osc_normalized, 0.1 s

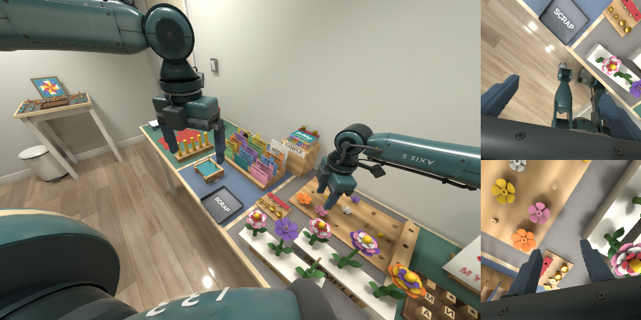R 499 -108 150, -1 0 -100, -96 -28 1, 52. L 353 222 341, 0 0 -100, 0 -100 0, 110. Base. Camera 110 29 550, 74 27 -62, 34 -94 0

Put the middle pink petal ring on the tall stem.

[0.068, -0.041, -0.105, 0.006, -0.003, -0.054, 0.05, 0.000, 0.000, 0.000, 0.000, 0.000, 0.000, -1.00, 0.000, 0.000, 0.000]
